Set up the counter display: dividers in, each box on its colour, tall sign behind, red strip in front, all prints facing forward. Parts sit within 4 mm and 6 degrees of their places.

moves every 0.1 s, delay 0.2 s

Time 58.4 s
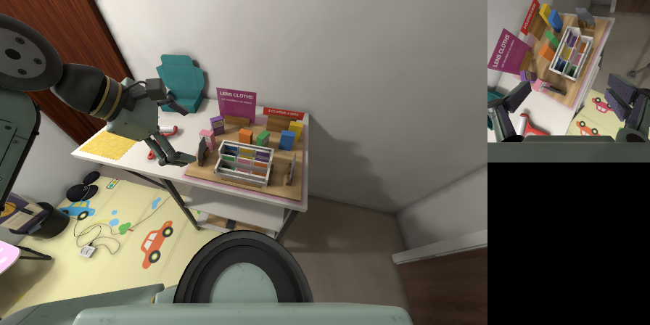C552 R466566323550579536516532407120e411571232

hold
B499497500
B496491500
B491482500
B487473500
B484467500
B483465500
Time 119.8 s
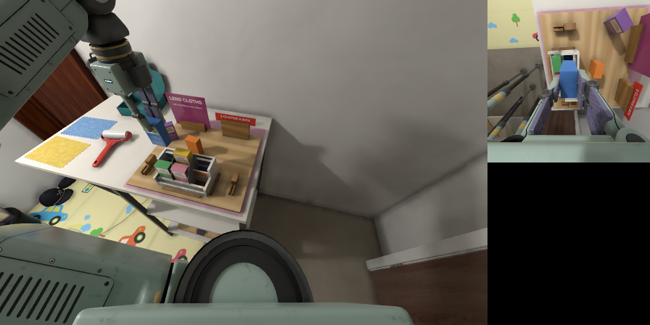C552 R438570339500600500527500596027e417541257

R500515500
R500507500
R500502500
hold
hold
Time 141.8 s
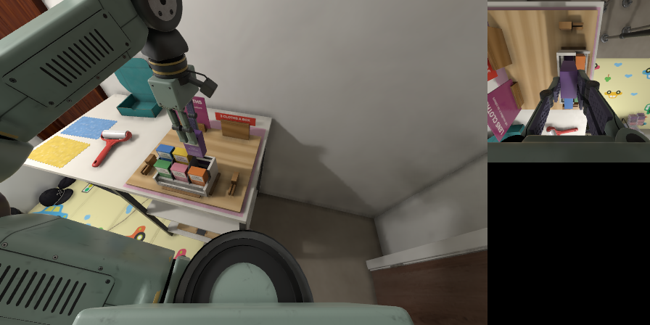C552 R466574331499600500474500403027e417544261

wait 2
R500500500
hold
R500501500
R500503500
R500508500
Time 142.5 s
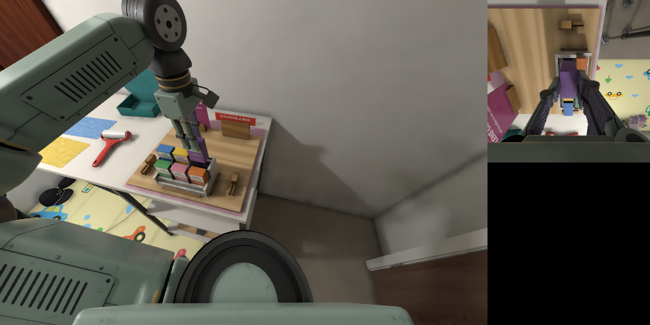C552 R466577331500600500475500403027e416545261

R501514500
R501521500
R500526500
R500525500
R500520500
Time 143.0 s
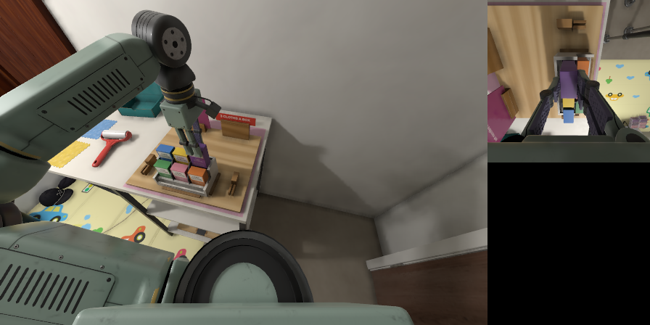C552 R466586331500600500475500403027e415549261

R500513500
R500508500
hold
hold
R500500500
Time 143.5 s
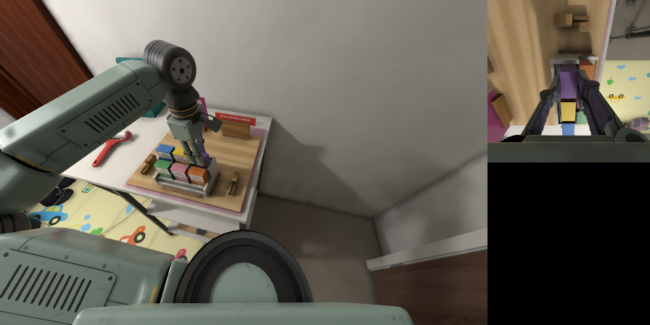C552 R466593331500600500475500403027e414553261

hold
R500500500499499500508
hold
R500500500500500500500
hold
R500499500
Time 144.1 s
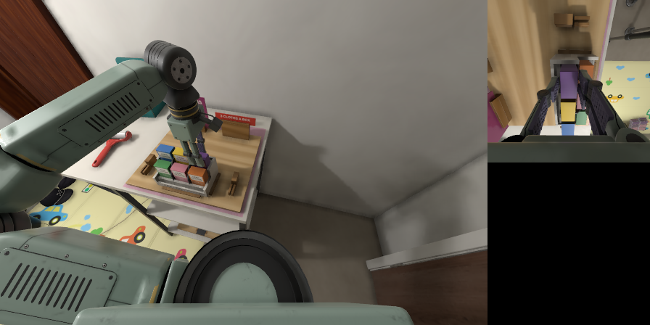C552 R466593331500600499475499403035e414553261

R500494500
R500488500
R500477501
R500469502500500500489
R497467508
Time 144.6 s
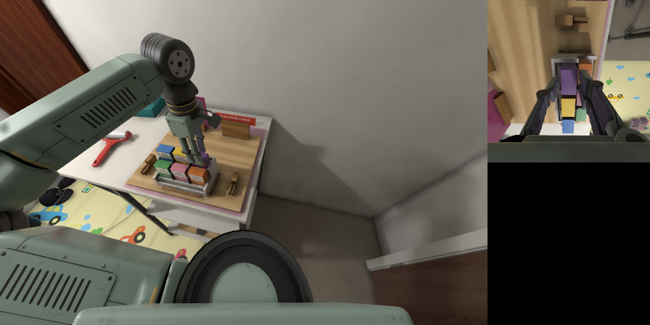C552 R466588331500600500475500403035e414550261

R494473516
R491481527e509487518
R487488536
R485494544501500500500
R483499549
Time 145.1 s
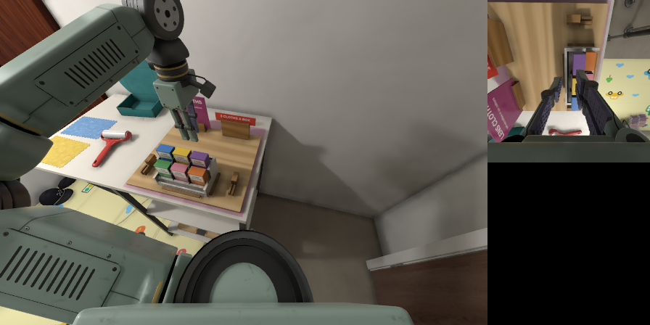C552 R463575340500600499475499403024e418544267

R482500551
R482500551
R482500551502500501500
R482500550
R482500552
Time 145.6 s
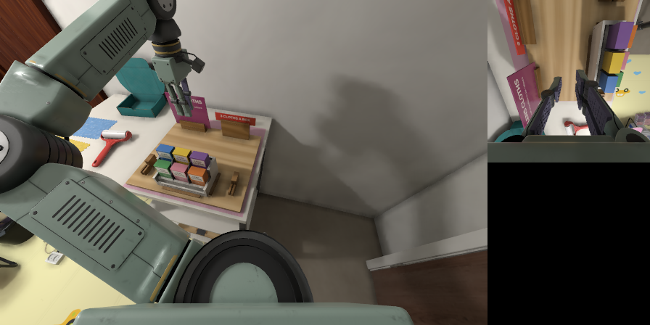C552 R453573366501600499475500403024e424543285

R483501550502500501500
R485501544
R487500537502500501500
R490500527
R494501516
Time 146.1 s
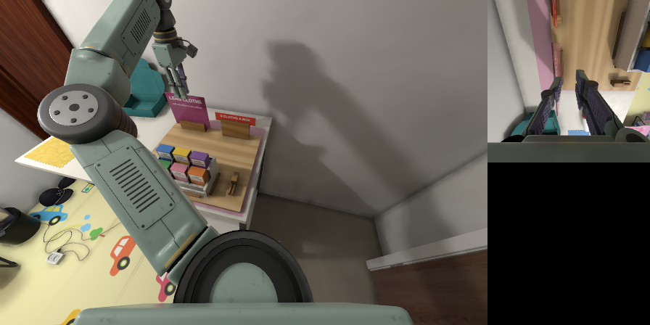C552 R445573392501600501475501403024e438544305

R497501507
hold
hold
hold
R500501501
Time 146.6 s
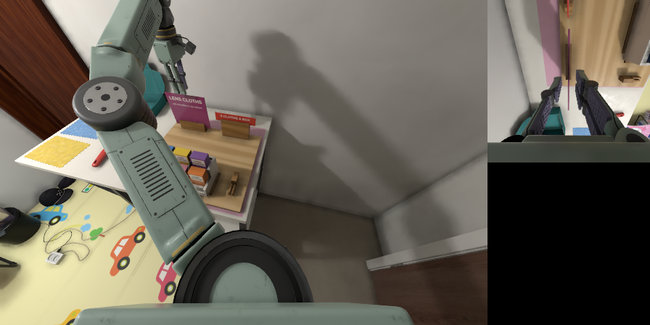C552 R442573398500600502475502403024e445545312

R499503501
R499509501500501499500
R499514500
R499518500
R500520500
R500517500
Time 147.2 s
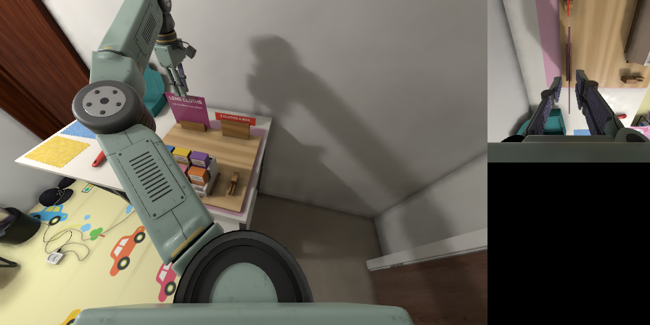C552 R442578398501600502474502403024e442547311

R500510500
R500504500
hold
R500500500500500500476
hold
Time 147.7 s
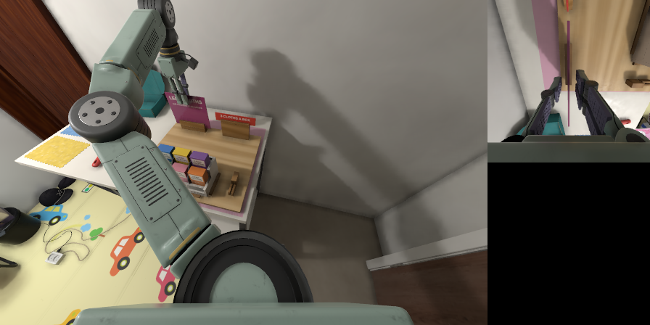C552 R442584398501600502474502403024e440550311

hold
hold
hold
hold
hold
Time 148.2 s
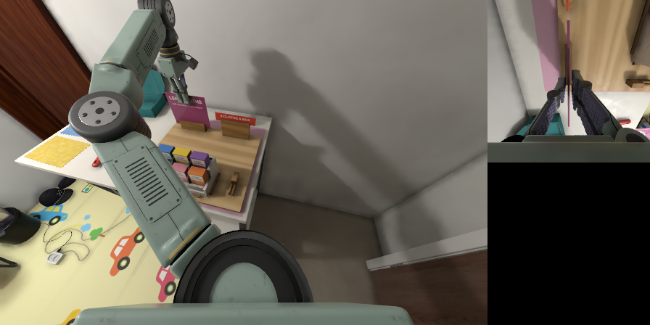C552 R442584398501600502474502403006e440550311

hold
hold
hold
R500496500
R500491500
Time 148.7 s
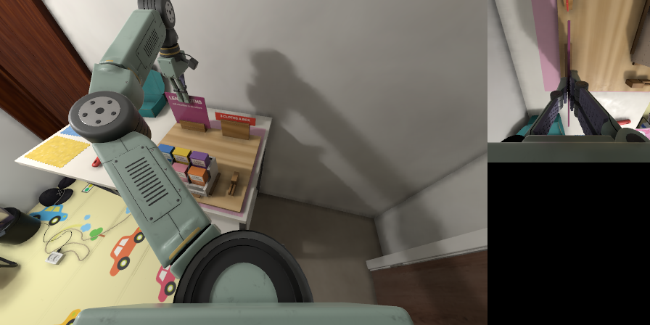C552 R442584398501600502474502403002e440550311

R500482500
R500475499
R501472494
R503473487
R504475476
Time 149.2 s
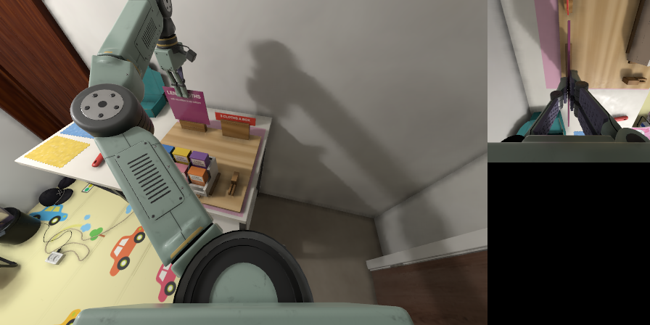C552 R442577398501600502474502403002e443546312

R506476466
R507480458
R509484452499500500500
R510488448
R510490446498500500500
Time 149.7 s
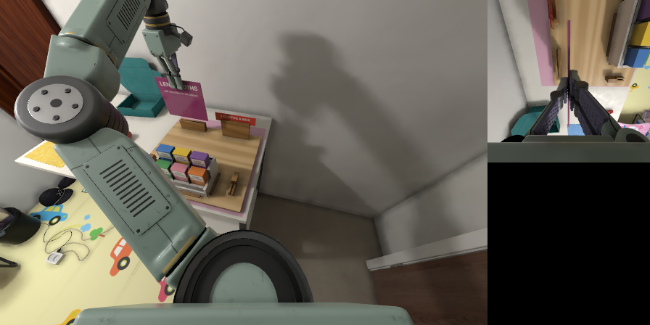C552 R445563381500600503474503403002e433539295

R510494448
R510498449498500499500
R508503455
R507507462
R506511471
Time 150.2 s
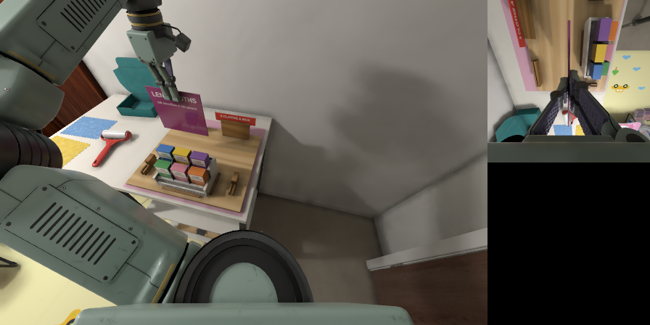C552 R450560356499600502474502403002e424537278

R504514479
R503513487
R501508494499500500500
R500504498
R500502500
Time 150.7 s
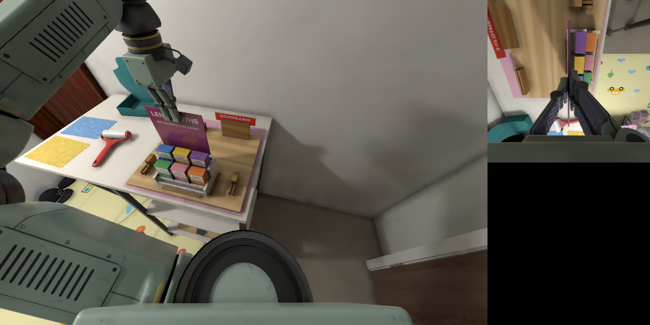C552 R453565342500600501474501403002e419541266

hold
hold
R500500499
R500501499
R500503498500499499500e499499496
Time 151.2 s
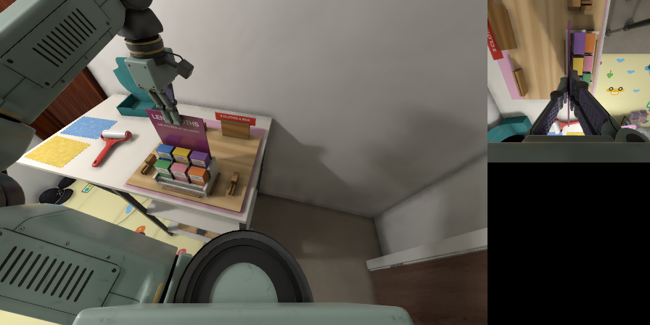C552 R453566341499600500474500403002e419541266

R500504498
R500504500
R500503501
R500502502
R501501503
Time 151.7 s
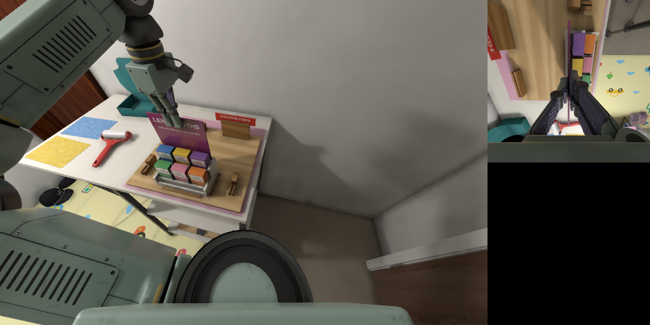C552 R453568341500600500475500403002e418542265

R501502503
R501504501
R500504500
R500503500
hold
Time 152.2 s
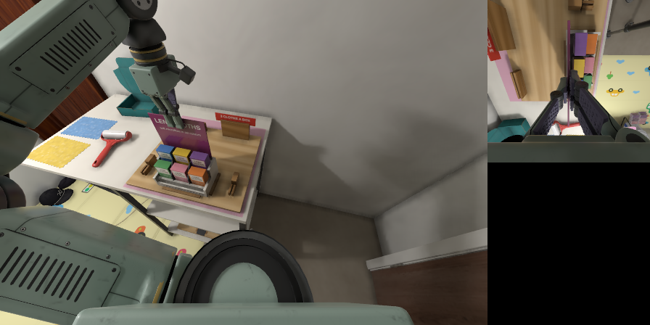C552 R453570342500600500475500403002e418543266

hold
hold
R500502500
R500505500
R499509499
R499511499
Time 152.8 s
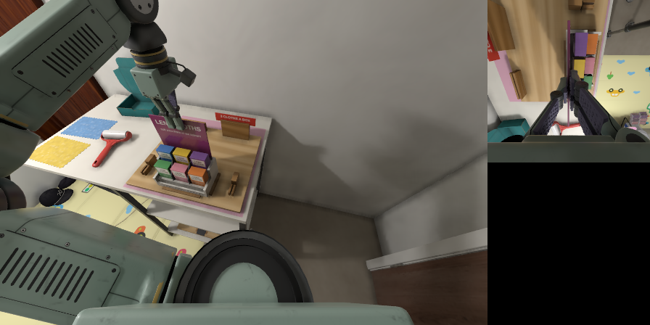C552 R453571342500600500475500403002e418543266

R500513499
R500513500
R500510500
R500507500
hold
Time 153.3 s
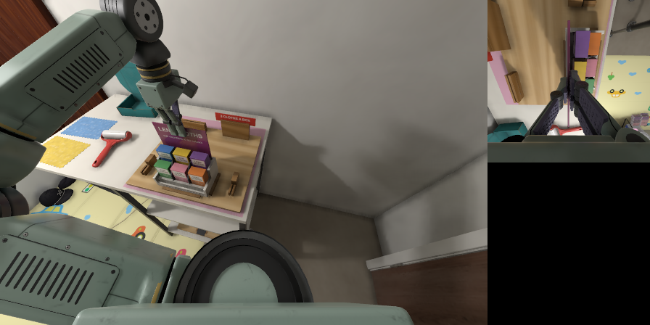C552 R453578341500600500475500403002e416547264

hold
hold
R500500500500500500510
hold
hold
hold
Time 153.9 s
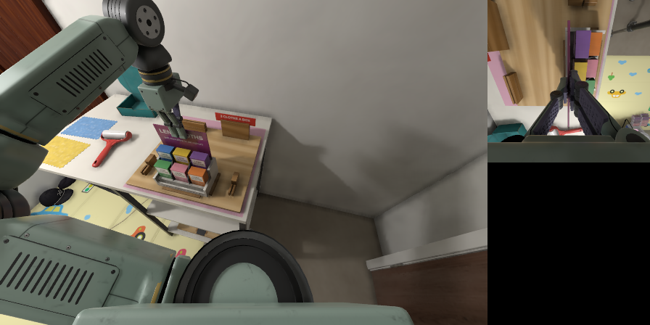C552 R453579341500600500475500403005e416547264

R500497500
R500491500
R500481500
R500470500
R502463502
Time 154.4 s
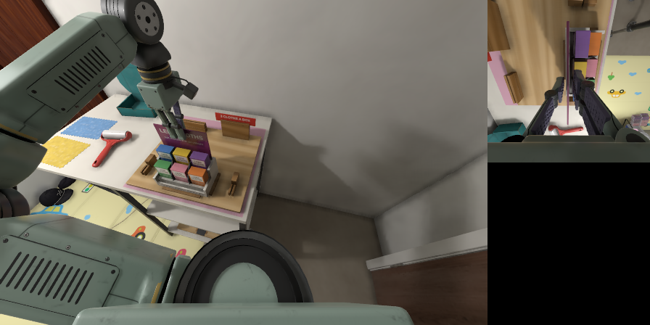C552 R453577341500600500475500403016e416546264

R505463506
R511470513500500500506e512486521
R518478521e515488529
R525488529
R532494537
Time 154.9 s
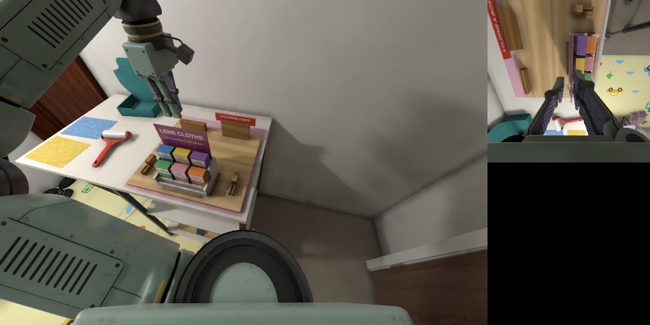C552 R455559344501600501475501403017e421538270

R535499541
R535500542
R535501542
R536501543
R534504541
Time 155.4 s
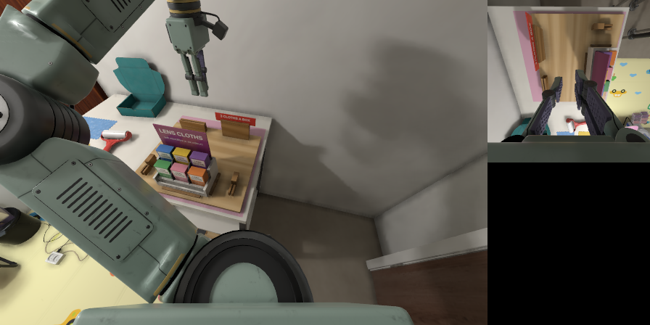C552 R474555366501600500475500403022e437532296

R529509535502500500500
R522517527
R515527519
R508535511
R503540504
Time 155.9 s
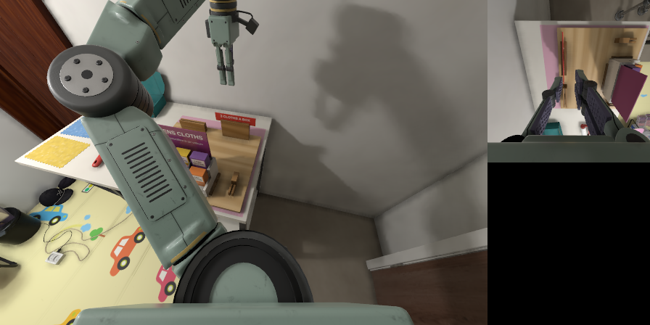C552 R489561384501600500475501403022e450535311

R500543500
R499544500
R500538500
R500527500
R500515500
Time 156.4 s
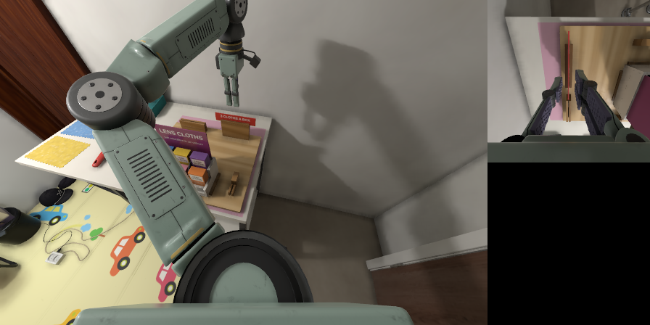C552 R491583386500600501475501403022e443545311

R500506500
hold
hold
hold
R500501500
R500504500
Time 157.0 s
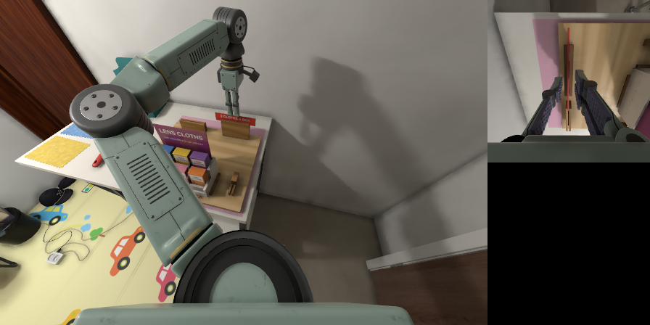C552 R491589386501600501475501403022e442547311

R500508500
R500510501
R500508501500500501500
R500506500
hold
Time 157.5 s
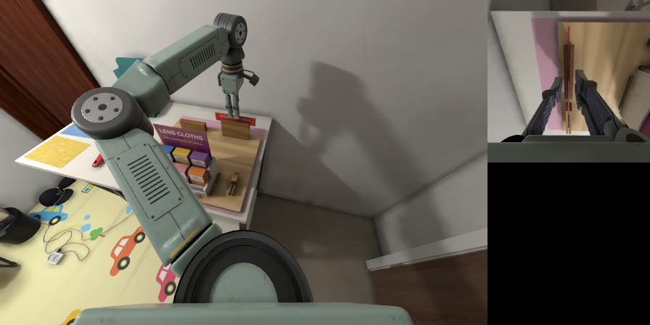C552 R491592386500600501475501403022e442549311

hold
R500500500500500500478
hold
hold
hold
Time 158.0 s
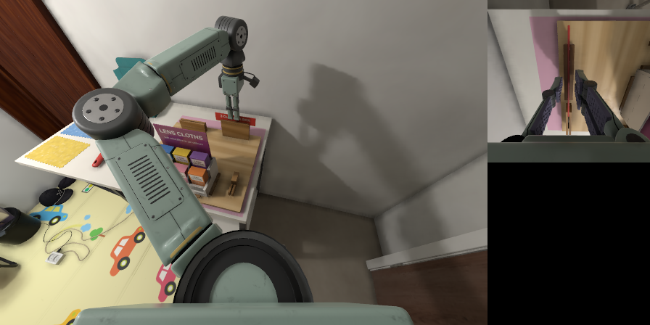C552 R491593386500600501475501403018e442549312

hold
hold
hold
hold
hold
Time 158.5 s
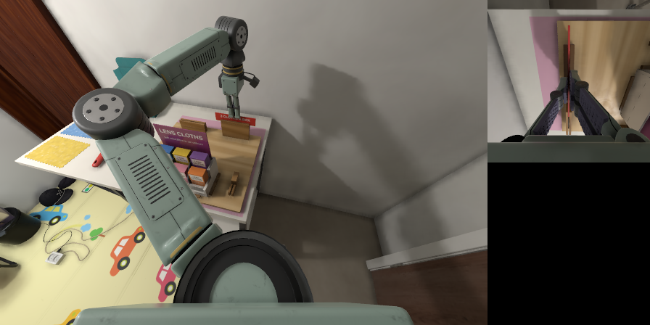C552 R491593386500600501475501403002e442549312

hold
R500496500
R500490499
R499481497501500499500
R496475494503500499500
R490472487506500498500
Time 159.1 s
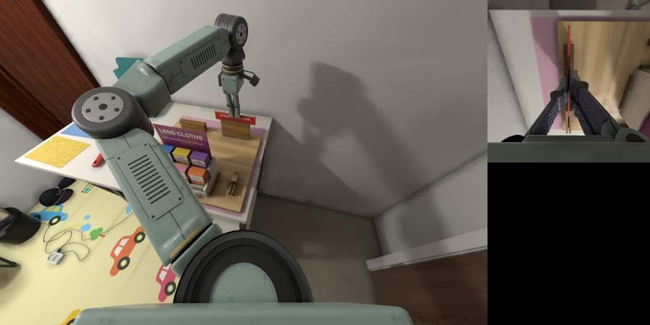C552 R491591386500600501475501403002e442548311

R486472478510500497500
R480471469514500496500
R476472463516500496500
R474473461516500495500
R473474459516500495500
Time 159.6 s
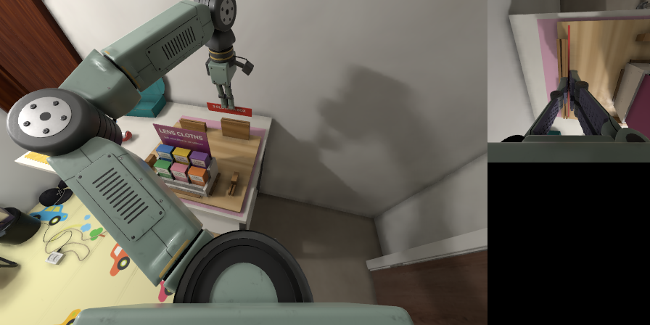C552 R483575375504598520475521405002e427543290

R473477458512500496500
R472481457507501498500
R471486455
R470490454498500500500
R471494454492500501500
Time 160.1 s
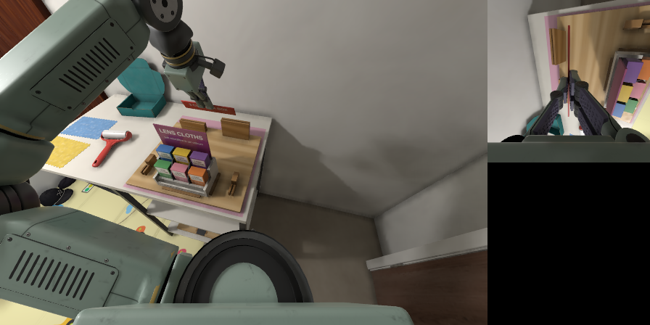C552 R469563352510590542477543413002e414550259

R471498454487500503500e503488464
R472504457485500504500e507481463
R475509461486500503500e506489469
R479516467488500502500e507491469
R483522474490500502500e506494473
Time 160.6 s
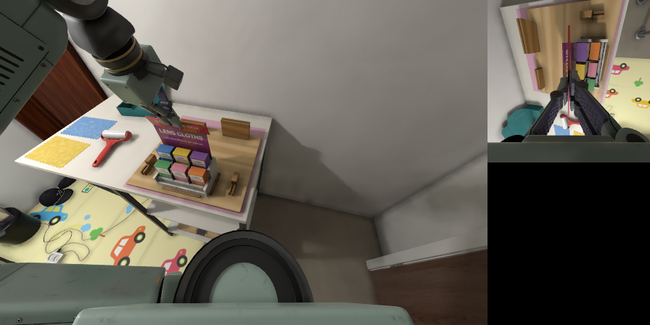C552 R454562327506596526476527407002e415548240

R488529482493500502500e501505481
R492536489496500501500e497515488
R496541495
R499543498
R501544500
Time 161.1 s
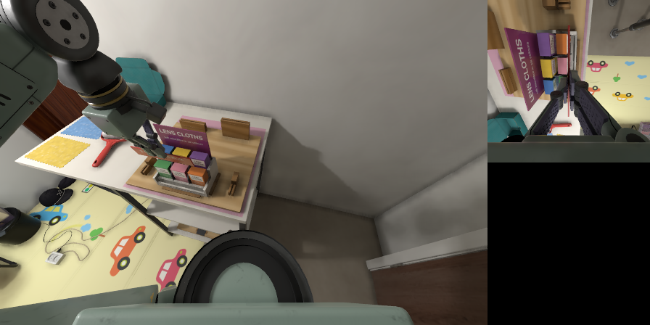C552 R447577317504599514475514404002e415552229

R500543501
R500533500
R500521500
R500510500
R500503500
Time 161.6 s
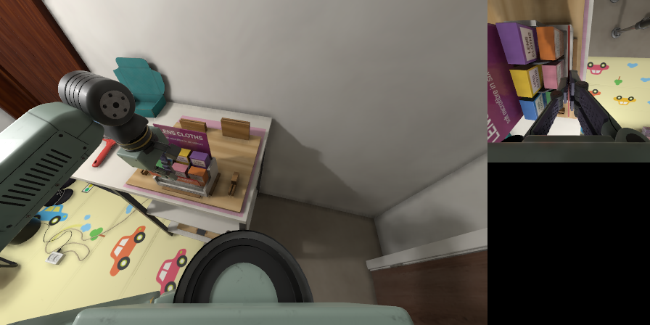C552 R447597317504599514475514404002e413562227

hold
hold
R500501500
R501502501
R501505502499500500500
R501507502
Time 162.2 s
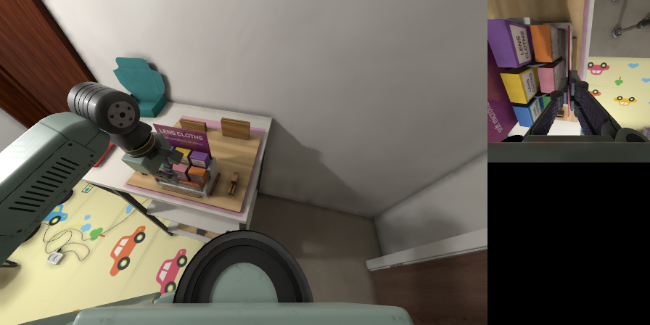C552 R447600317504599514475515404002e413564227

R501509502
R501510502
R501510502
R501509503
R500507502e500500500
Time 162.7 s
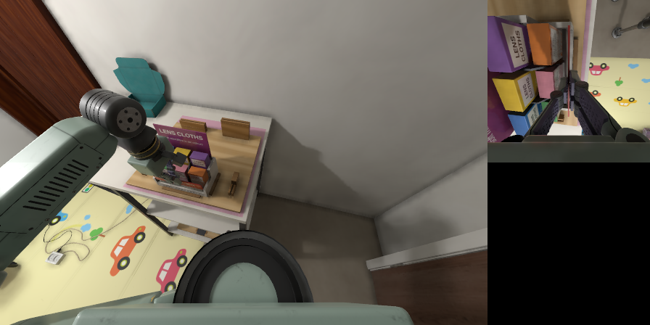C552 R447604318504599513475514404002e412565228

R500506501
R500506500
R500506501
R500506501
R500506502
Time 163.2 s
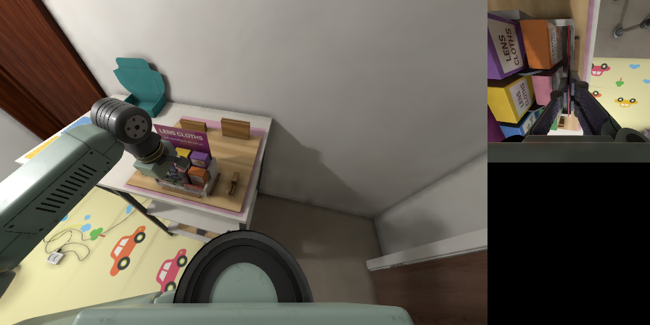C552 R448608318504599513475514404002e412566229

R500505502
R501503501
hold
R500502501
hold
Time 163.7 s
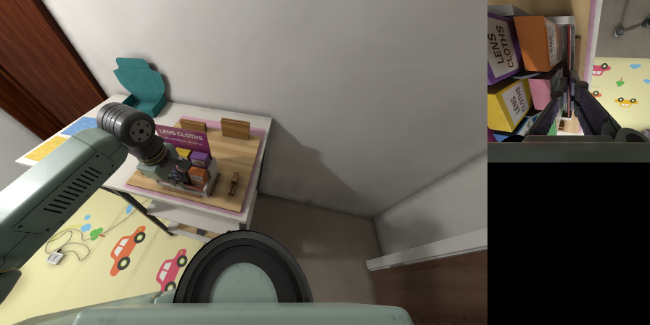C552 R447610319503599513475513404002e412567229

hold
R500502500500500500510
hold
R500501500500500500504
hold
hold
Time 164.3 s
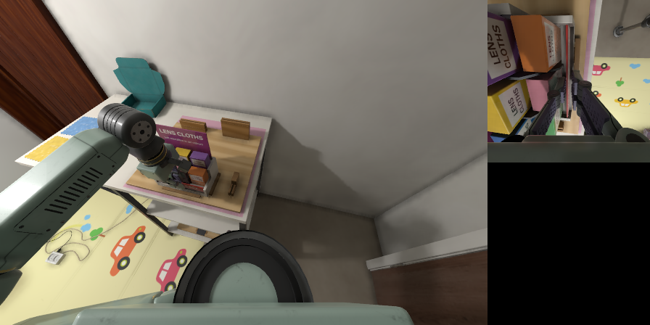C552 R447611319503599513475513404013e412567229

hold
R500500500
hold
hold
hold
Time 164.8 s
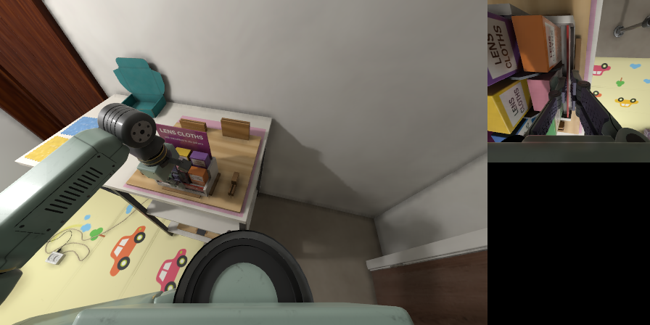C552 R448611319503599513475513404007e412567229

hold
R500499500
R500497500
R500495499
R500493499501500500500
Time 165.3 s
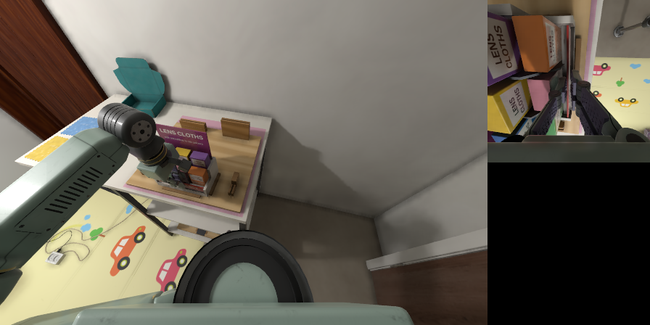C552 R448610319503599513475513404007e412567229

R499486497503500499500
R499479494505500499500
R497471490507500498500
R496467486508500497540
R495465480509501497540
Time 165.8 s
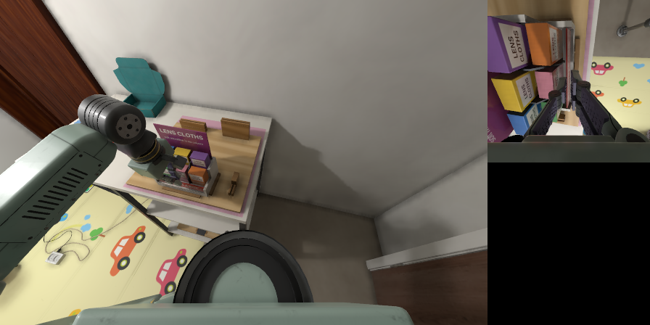C552 R447601316504598520475521405007e413566223

R494465475508501498540
R493469474507500498536e508519476
R494475477506500498500e502529493
R496483483e498525502
R497490490501500499500e498514503
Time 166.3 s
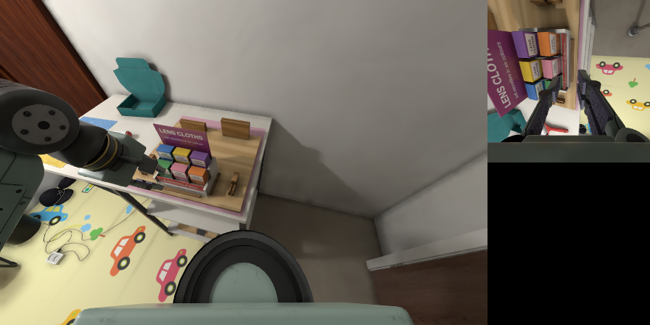C552 R444583304508593535476536410039e418575210

R499496496e498506502
R499499499500500500500
hold
R500500500
hold
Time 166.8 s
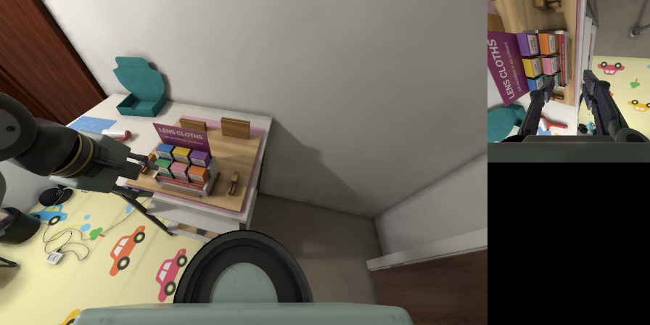C552 R443580301509593536476537410050e417578211

hold
hold
hold
hold
hold
